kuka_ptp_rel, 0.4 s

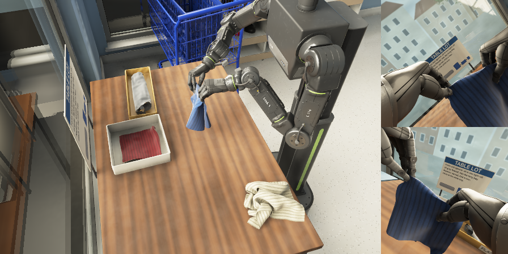R joints 23 48 -53 133 7 -52 74, 439 -63 1026, 24 47 -85, 94 12 33, 0, tips 14 32 106, 20 44 106, 3 43 106, -11 41 104, -23 40 92. L joints 0 9 -36 141 -21 -73 27, 433 41 1085, 51 -14 -85, -84 12 -53, 0, tips 13 -30 105, 17 -41 105, 4 -40 105, -11 -38 102, -24 -51 91. Torso joints 841. Base. Camera 633 936 1906, -11 -67 -74, -98 20 -3

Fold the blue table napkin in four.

R: PTP_REL {A1 0.63, A2 -1.77, A3 -0.68, A4 -4.81, A5 5.78, A6 5.77, A7 3.81}
L: PTP_REL {A1 2.04, A2 -2.47, A3 0.60, A4 -0.24, A5 -0.51, A6 -5.34, A7 -0.84}
